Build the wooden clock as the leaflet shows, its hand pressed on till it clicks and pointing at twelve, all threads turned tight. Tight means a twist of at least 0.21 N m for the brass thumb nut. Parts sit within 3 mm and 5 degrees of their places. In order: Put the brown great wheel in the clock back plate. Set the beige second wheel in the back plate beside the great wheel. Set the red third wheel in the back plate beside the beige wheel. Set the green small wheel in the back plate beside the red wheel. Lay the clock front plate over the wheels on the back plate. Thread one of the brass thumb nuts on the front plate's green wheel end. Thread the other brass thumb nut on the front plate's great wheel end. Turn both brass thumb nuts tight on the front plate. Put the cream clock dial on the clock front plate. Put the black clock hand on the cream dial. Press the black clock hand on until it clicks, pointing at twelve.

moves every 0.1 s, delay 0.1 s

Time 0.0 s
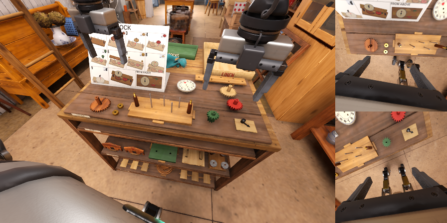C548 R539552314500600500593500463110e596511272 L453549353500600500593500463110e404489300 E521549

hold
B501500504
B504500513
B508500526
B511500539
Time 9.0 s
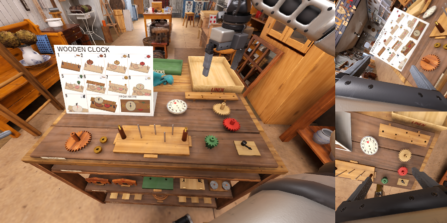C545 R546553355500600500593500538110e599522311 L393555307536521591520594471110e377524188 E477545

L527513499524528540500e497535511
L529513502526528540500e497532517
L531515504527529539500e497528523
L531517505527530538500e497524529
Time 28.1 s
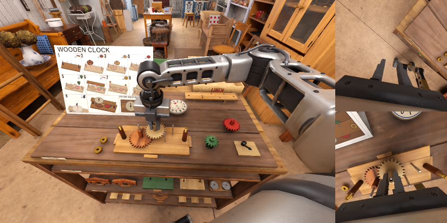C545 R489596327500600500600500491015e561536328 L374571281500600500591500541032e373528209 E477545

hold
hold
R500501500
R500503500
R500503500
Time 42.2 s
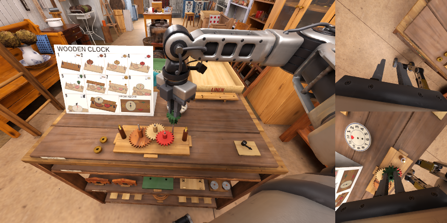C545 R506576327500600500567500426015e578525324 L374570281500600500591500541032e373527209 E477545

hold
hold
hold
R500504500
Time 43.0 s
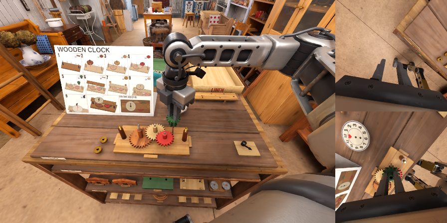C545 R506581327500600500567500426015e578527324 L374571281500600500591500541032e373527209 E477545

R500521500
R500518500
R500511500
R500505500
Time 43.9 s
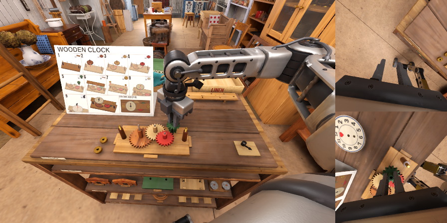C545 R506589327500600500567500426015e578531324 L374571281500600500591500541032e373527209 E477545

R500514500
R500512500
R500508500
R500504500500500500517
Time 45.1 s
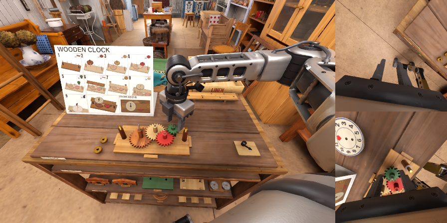C545 R508591329500600500565500424047e580533323 L374571281500600500591500541032e373527209 E477545

R535496541500515500500
R536499541500515500511
R536501541500515500500e514496492
R535502541500515500511
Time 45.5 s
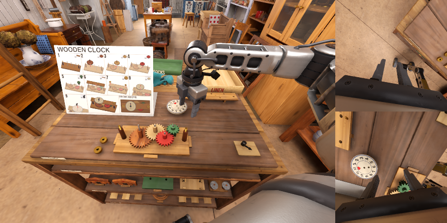C545 R523589346500600500547500412068e589532318 L374571281500600500591500541032e373527209 E477545

R535502541501515500500
R535503541501515499505
R535504542500514499500
R535505541500514500500
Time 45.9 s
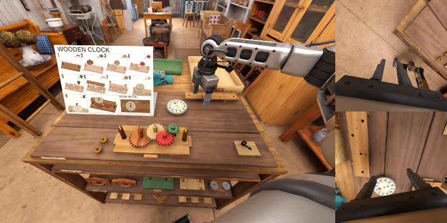C545 R539590364500600500525500403084e592531316 L374571281500600500591500542032e373527209 E477545

R535507541501515500500
R533508539501514500500
R526511531500511499500
R517511522501508499500
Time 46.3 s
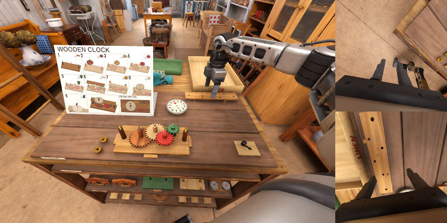C545 R554592382499600500503500400084e589532319 L374571281500600500591500541032e373527209 E477545

R508507511501505500500
hold
hold
R499500500
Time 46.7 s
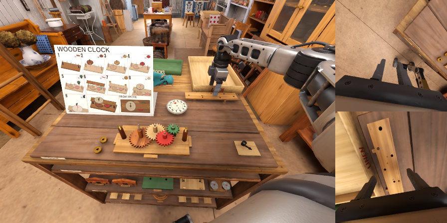C545 R559596388500600500494500400084e585534321 L374571281500600500591500541032e373527209 E477545

R500502501
R500512501
R499522501
R499525501
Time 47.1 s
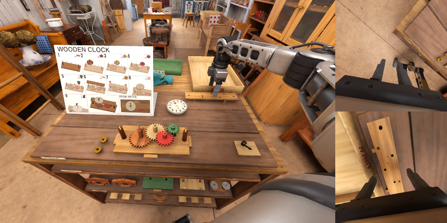C545 R559598388500600500495500400084e585535321 L374571281500600500591500541032e373527209 E477545

R500522500
R500516500
R500509501
hold
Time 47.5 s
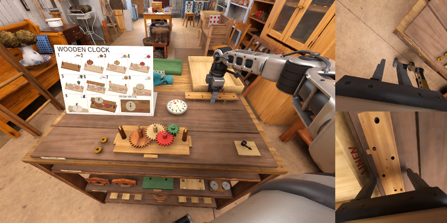C545 R559607388500600500495500400084e583539321 L374571281500600500591500541032e373527209 E477545

hold
R500500500500500500460
R500500500500500500460
R500500500500500500460
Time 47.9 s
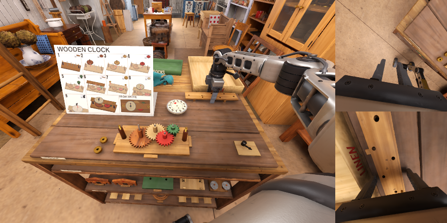C545 R559608388500600500495500400066e582539321 L374571281500600500591500541032e373527209 E477545

R500500500500500500490
R500498499500500500490
R497489493500500500490
R492479486
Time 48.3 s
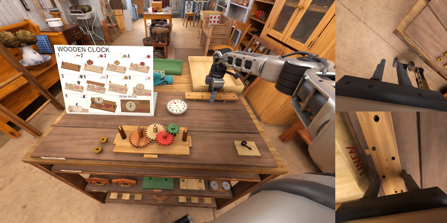C545 R559607388500600500495500400057e583539321 L374571281500600500591500541032e373527209 E477545

R483477474
R476480463e522487488
R472483458
R470485458
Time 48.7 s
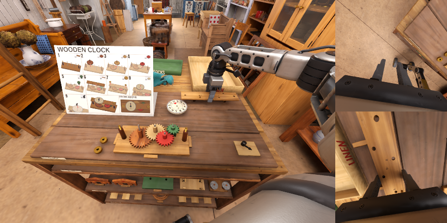C545 R551599375500600501495501400057e591535317 L374571281500600500591500541032e373527209 E477545

R468486458
R467486459
R466486460
R465486462
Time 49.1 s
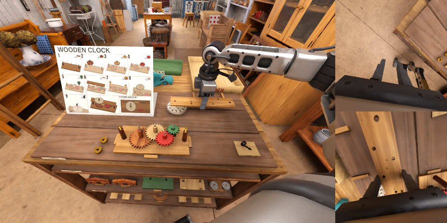C545 R537592357500600500495500400057e595532314 L374571281500600500591500541032e373527209 E477545

R464486463
R462486464e483493512
R461487465
R460487467
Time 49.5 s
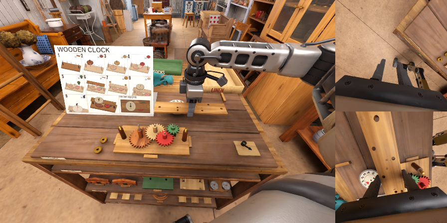C545 R520586340500600500495500400057e590530318 L374571281500600500591500541032e373527209 E477545

R458488469
R456489471
R453492476500499500500
R454496481
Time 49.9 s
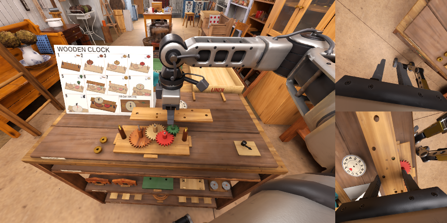C545 R501581327500600500495500400057e576528325 L374571281500600500591500541032e373527209 E477545

R464504488
R477511494
R490510498
hold
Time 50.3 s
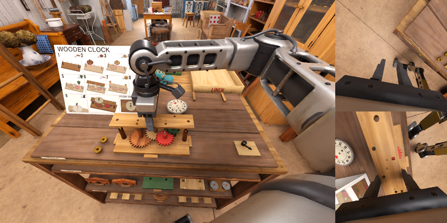C545 R487583322500600500496500400057e559529329 L374571281500600500591500541032e373527209 E477545

hold
hold
R500500501
R500502501
R500504501
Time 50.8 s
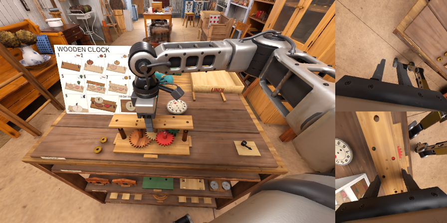C545 R487584323500600500496500400057e559529329 L374571281500600500591500541032e373527209 E477545

R499505500e500498501
R499506500500501500500
R500505500
R500505500
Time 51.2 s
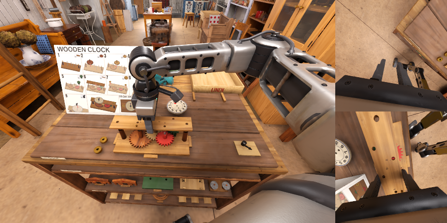C545 R487586323500600500495500400057e559529329 L374571281500600500591500541032e373527209 E477545

R500505500
R500506500
R500506500
R500505500
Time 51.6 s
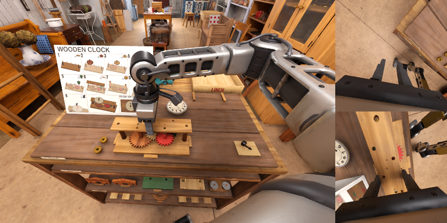C545 R487589323500600500495500400057e559531329 L374571281500600500591500541032e373527209 E477545

R500505500
R500506500
R500506500
R500505500
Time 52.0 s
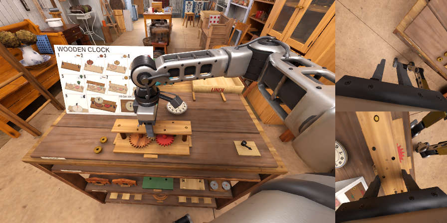C545 R487591323500600500495500400057e558532329 L374571281500600500591500541032e373527209 E477545

R500505500
R500505500
R500504500
hold
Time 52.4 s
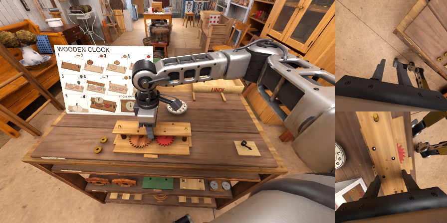C545 R487594323500600500495500400057e558533329 L374571281500600500591500541032e373527209 E477545

hold
hold
R500500500500500500518
hold
hold
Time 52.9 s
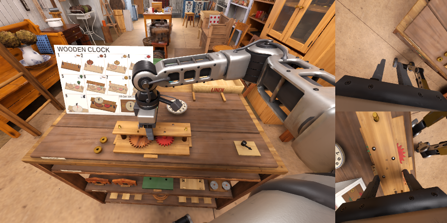C545 R487594323500600500495500400074e558533329 L374571281500600500591500541032e373527209 E477545

hold
R499494500500499500500
R496483500500497500500
R487477499500493500500
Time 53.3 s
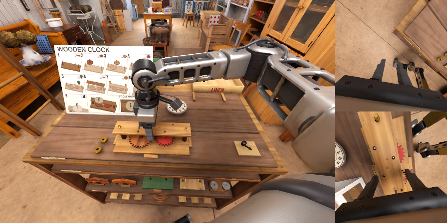C545 R486592323500600500496500400075e558533329 L374571281500600500591500541032e373527209 E477545

R472481499500488500500
R461487499500484500497
R456492499500482500500
R456496498500482500500
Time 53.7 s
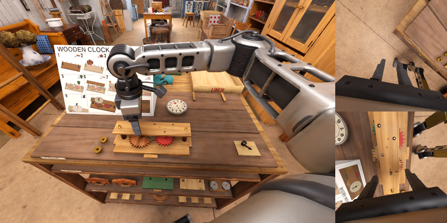C545 R473584323500600500516500401072e547529329 L374571281500600500591500541032e373527209 E477545

R456499498500483500495
R456502499500483501489
R456507499500483501500
R458513499501483501494
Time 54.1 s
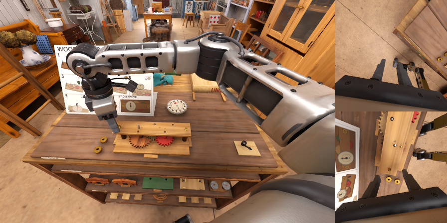C545 R453584322500600499542499409061e528529326 L374571281500600500591500541032e373527209 E477545

R462520499501483501500
R470525500500484500496
R482526500500487500500
R493521500501491501500
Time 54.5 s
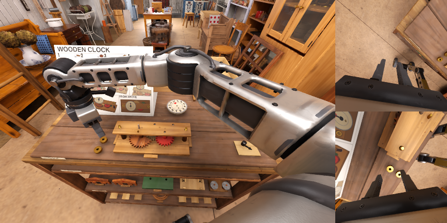C545 R438593322501600499563499422051e511533318 L374571281500600500591500541032e373527209 E477545

R498510501
R500502501
hold
R500500500500500500500
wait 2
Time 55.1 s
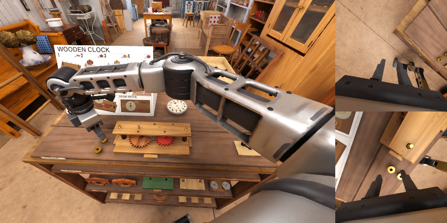C545 R437597322500600500567500426051e509536316 L374571281500600500591500541032e373527209 E477545

R500506500500485500500
R500513500500469500500
R500516500500462500500
R500516500500461500500
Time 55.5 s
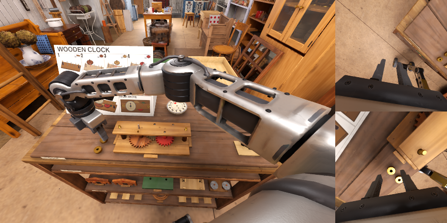C545 R437601322500600500586500450051e509537316 L374571281500600500591500541032e373527209 E477545

R500517500500470500500
R501518500500482500500
R500514500500492500500
R500508500
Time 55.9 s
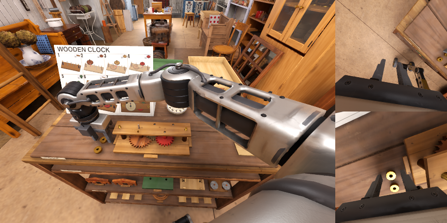C545 R438608322500600500599500486051e508541315 L374571281500600500591500541032e373527209 E477545

R500503500
R500500500500500500460
R500500500500500500460
R500500500500500500460
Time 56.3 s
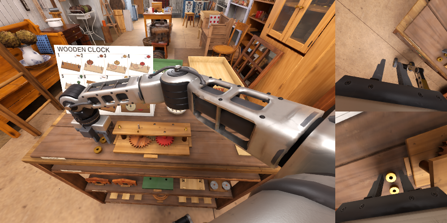C545 R437610322500600500599500487028e508542315 L374571281500600500591500541032e373527209 E477545

R500500500500500500490
R500500500500500500490
R500500500500500500490
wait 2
R500497500
R501485500500496500500
R503470500500492500500
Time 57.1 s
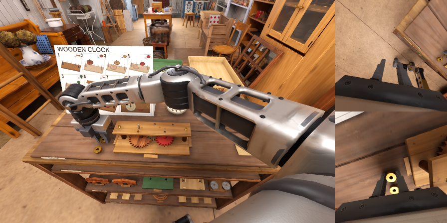C545 R438609322500600500599500488027e508542315 L374571281500600500591500541032e373527209 E477545

R510459500500486500500
R519454500500480500500
R530457500500477500500
R539465500499477499500
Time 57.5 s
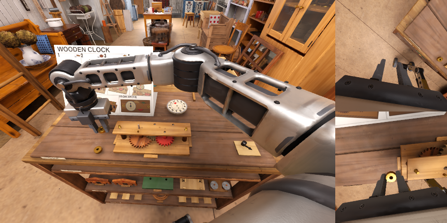C545 R442593322500600501600500508027e514533320 L374571281501600500591500541032e373527209 E477545

R546474500499477499500
R551481500499477500500
R553487500500477500500
R554492499500477499500
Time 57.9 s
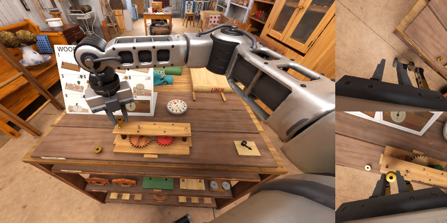C545 R464579322499600500589501546027e534526327 L374571281501600500591499541032e373527209 E477545

R554496499499477499500
R555499500499477499500
R555502500500478499500
R555505500500478499500
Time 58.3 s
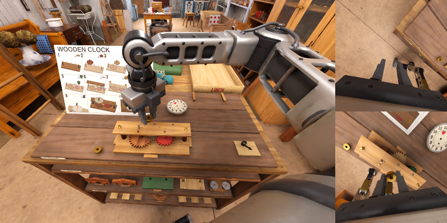C545 R488578321499600500567500574027e557526329 L374571281501600500591499541032e373527209 E477545

R554508500499477499500
R552510500499478500500
R542511500500482500500
R530510499500487499500
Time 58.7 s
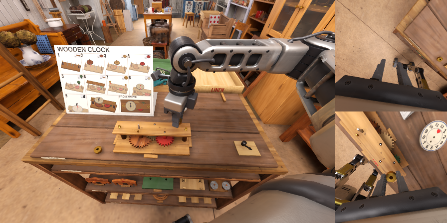C545 R511581321499600500539500592027e581528322 L374571281501600500591500541032e373527209 E477545

R515507500500493499500
hold
R500500500
hold
R500500500
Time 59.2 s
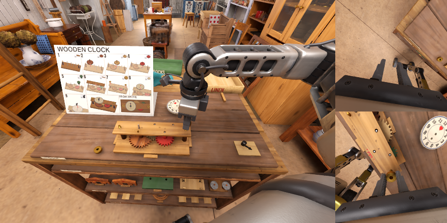C545 R517583321500600500531500595027e589530318 L374571281500600500591500542032e373527209 E477545

R500503500
R499507500
R499508500
R500508500e500501500
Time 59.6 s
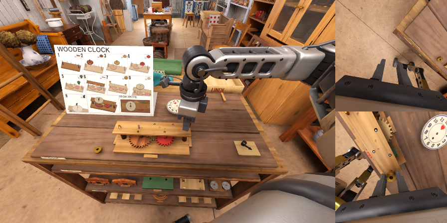C545 R517585321500600500531500595027e589530318 L374571281500600500591500541032e373527209 E477545

R500509500
R500508500500503500500
R500505500500522500500
R500502500500543500500
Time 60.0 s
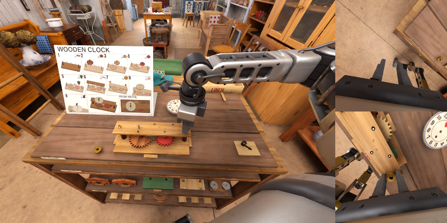C545 R517589321500600500537500593027e589532318 L374571281500600500591500541032e373527209 E477545

R500500500500551500500e501499500
R500500500500553500500
R500500500500553500500
R500500500500553500500
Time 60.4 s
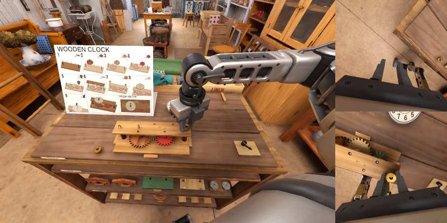C545 R517589321500600500591500541025e589532318 L374571281500600500591500541032e373527209 E477545

R500500500500553500500
R500500500500553500500e501497500
R500500500500553500500
R500500500500553500500
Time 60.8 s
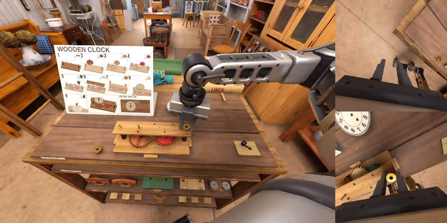C545 R517589321500600500592500462025e589532318 L374571281500600500591500541032e373527209 E477545

R500500500500554500500
R499500500500554500500
R499500500500553500500
R499500500500553500500e501500500
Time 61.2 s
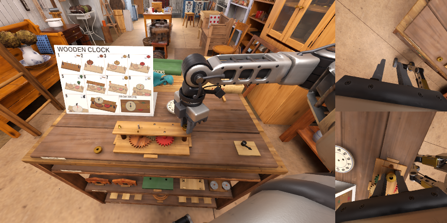C545 R517589321500600500535500407025e589533318 L374571281500600500591500541032e373527209 E477545

R500500500500553500500
R500500500500553500500
R500500501500553500500
R500500501500553500500e501499500
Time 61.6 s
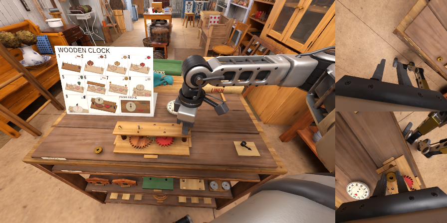C545 R517590321500600500457500410025e589534318 L374572281500600500591500541032e373527209 E477545

R500500500500554500500
R500500500500554500500
R500500500500553500500
R500500500500553500500e500500500
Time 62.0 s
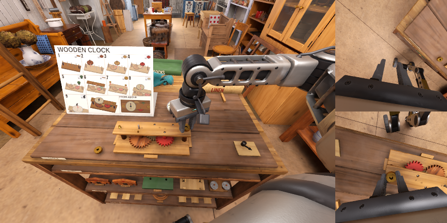C545 R517590321500600500405500470025e589534318 L374571281500600500591500541032e373527209 E477545

R500500500500553500500
R500500500500553500500
R500500500500553500500
R500500500500554500500e501500500
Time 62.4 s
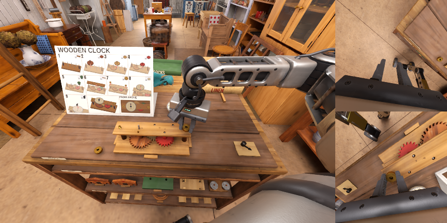C545 R517590321500600500412500548025e589535318 L374572281500600500591500541032e373527209 E477545

R500500500500554500500
R501500500500549500500
R501500500500530500500
R500500500500511500500
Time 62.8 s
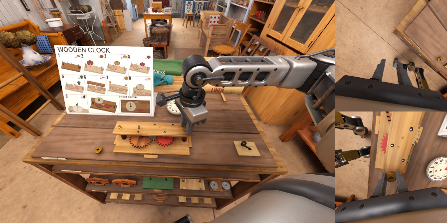C545 R517590321500600500468500595025e589536318 L374571281500600500591500541032e373527209 E477545

hold
hold
L511504505500487500503
L523508511500473500506
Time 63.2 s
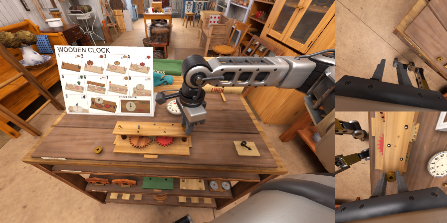C545 R517590321500600500472500596025e589536318 L375572281500600500590500544033e373527209 E477545

L530510515500465500500
L532511516500460500503
L534512517500458500500
L534512517500458500503
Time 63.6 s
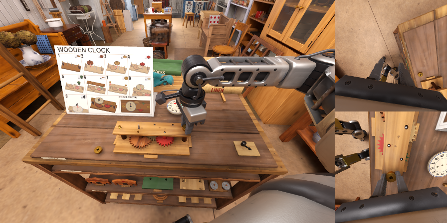C545 R517590321500600500472500596025e589536318 L388576287500600500553500585041e373528216 E477545

L534512517500458500500
L534512517500458500503e504502527
L534513517501458499500e505501527
Re501498500 L533512517501458500503
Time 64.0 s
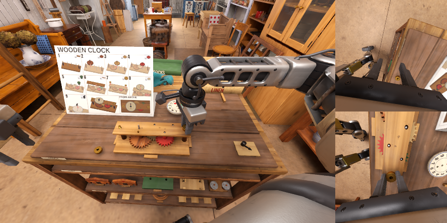C545 R517590321500600500472500596025e589536318 L403582295500600500492500600047e375530227 E477545

L533512517500458500500
L534513517500458499500
L533515516501458499500
L533515516501458500500
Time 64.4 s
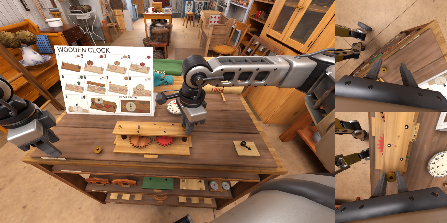C545 R517590321500600500472500596025e589535318 L419588302500600500434500576050e378531240 E477545

L533515517500459500500
L531516516500460500500
L525516512500465500500
L518514509500473500500
